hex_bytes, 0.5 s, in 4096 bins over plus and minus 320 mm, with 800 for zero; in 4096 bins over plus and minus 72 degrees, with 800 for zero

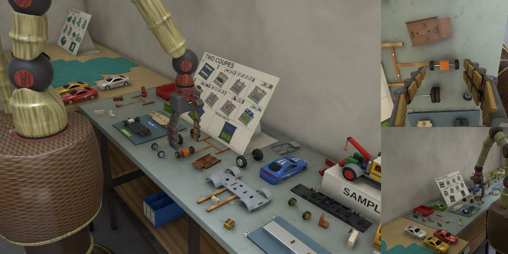R -16 580 1034, 0 100 0, -81 0 -59, 80. Base. Camera 647, 0 46 89, 100 -1 0

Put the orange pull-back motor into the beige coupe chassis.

7F67FE80480080080065A800800800
